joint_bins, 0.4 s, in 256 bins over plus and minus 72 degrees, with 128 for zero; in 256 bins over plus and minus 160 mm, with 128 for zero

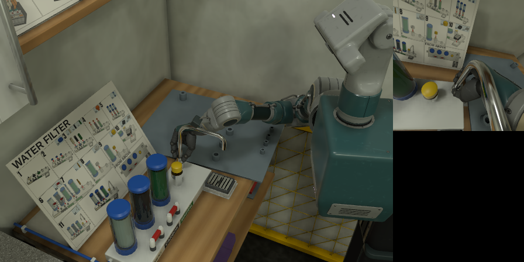R joints 4 47 -11 134 22 -85 79, 463 -220 79, 22 31 -92, 81 -58 0, 16, tips 15 31 124, 24 60 126, 6 63 125, -9 40 65, -21 39 59. Torso joints 713. Base. Camera 277 712 962, 11 -76 -64, -99 -13 -2

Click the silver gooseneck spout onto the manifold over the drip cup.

128 128 128 128 128 128 128 1 129 130 127 128 126 127 128 127 127 127 128 125 129 128 126 128 128 128 128
